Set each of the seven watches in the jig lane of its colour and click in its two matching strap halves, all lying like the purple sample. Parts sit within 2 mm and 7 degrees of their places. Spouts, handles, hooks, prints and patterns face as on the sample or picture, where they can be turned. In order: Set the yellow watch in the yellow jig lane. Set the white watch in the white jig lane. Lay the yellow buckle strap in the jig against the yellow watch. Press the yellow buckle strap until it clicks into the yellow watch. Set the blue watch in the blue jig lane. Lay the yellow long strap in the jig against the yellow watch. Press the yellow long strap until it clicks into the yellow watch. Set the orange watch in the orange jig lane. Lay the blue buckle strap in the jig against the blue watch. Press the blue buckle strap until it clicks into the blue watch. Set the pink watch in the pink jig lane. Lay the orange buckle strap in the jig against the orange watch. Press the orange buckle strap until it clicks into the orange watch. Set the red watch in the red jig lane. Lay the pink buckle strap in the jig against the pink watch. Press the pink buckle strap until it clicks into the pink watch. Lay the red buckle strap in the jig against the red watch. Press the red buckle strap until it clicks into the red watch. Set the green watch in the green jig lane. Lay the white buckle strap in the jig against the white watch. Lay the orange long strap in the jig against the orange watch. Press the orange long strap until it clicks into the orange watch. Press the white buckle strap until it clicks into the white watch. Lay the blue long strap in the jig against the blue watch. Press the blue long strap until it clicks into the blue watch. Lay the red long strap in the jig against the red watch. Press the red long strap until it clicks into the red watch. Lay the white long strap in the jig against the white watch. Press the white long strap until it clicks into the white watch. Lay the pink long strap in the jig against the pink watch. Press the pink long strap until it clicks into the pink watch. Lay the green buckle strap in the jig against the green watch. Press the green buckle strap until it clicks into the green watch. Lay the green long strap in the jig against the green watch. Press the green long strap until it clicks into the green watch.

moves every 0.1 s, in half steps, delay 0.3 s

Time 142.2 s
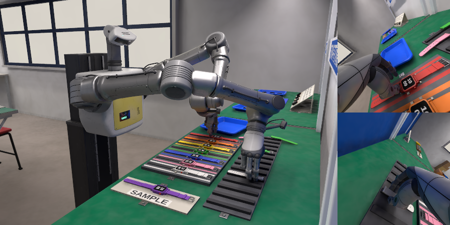C514 R573608457500600500452500413016t516535634i525567635m507567635r489544569e508527462 L554605565508599514454516413025t516468633i526427636m506427635r489457571e561501588

R444442515501502502500t500510497m500495498r500501497 L527478492498500501500t500498499
R421456524t501511497i500495499r500501497 L551482489496500501500t501495498
R400478530504500505500t501511497r500501497 L576490483495502504500
R383492535504500505500t500511497r500501498 L598496477493502504500e506506525
R374498538504500507500t500511497r500501498 L607498474490502503500t500499500e508512519
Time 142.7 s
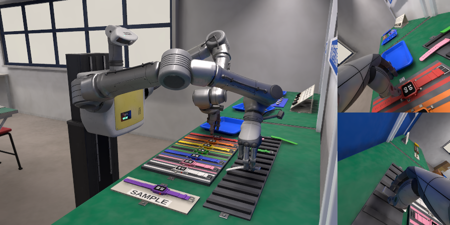C514 R569598458500600500451500413016t516534634i525566635m507566635r489544564e504516459 L558601564507599514454516412034t514477636i526427636m506427635r489457571e560498592

R370498541t500511497r500501499 L613496474489502503500e509516516
R370498541504502507500t500511497r500501499 L611498475489502503500
R368500542502502508500t500511497e465474475 L610498475490502503500
R372502540502502508500t500511497e471480481 L598502477490502501500
R378504539504500507500t501511497e476486484 L580508480492502500500
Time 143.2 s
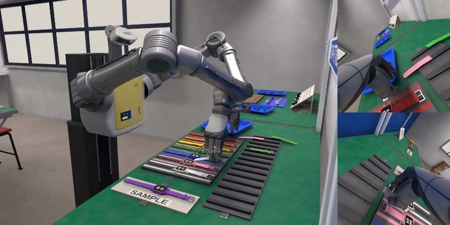C514 R540595467498600502452500412016t516534634i526566635m507566635r489546561e492504448 L583600558503600508453508412029t515472634i526427636m506427635r489457571e562499599

R391514535504500507500t501511497 L557514487494502500500
R412532526t501511497 L533516492
R439542518502502506500t501511497 L515514495
R466542510t501511497 L503508497
R485528505t501511497
